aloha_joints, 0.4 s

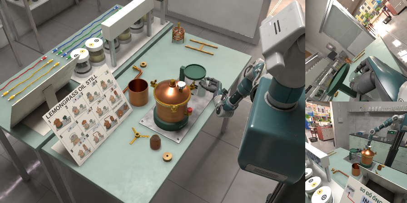R joints 10 55 -77 55 -40 -77 -107, 361 -621 114, 95 -31 -3, -32 -95 -1, 18, tips 15 24 124, 15 68 125, 7 45 63, -10 43 56, -22 42 51. Torso joints 896. Base. Camera 139 610 1250, 27 -63 -73, -92 -38 -1
[0.168, 0.960, -1.343, 0.958, -0.699, -1.338, -1.875, 0.19, 0.015, 0.024, 0.124, 0.015, 0.068, 0.125, 0.007, 0.045, 0.063, -0.010, 0.043, 0.056, -0.022, 0.042, 0.051, 0.896, 0.000, 0.000, 0.000]

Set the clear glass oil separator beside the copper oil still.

[0.211, 0.928, -1.325, 0.908, -0.675, -1.311, -1.924, 0.03, 0.016, 0.035, 0.122, 0.017, 0.056, 0.123, 0.007, 0.045, 0.063, -0.011, 0.042, 0.056, -0.021, 0.041, 0.051, 0.896, 0.000, 0.000, 0.000]
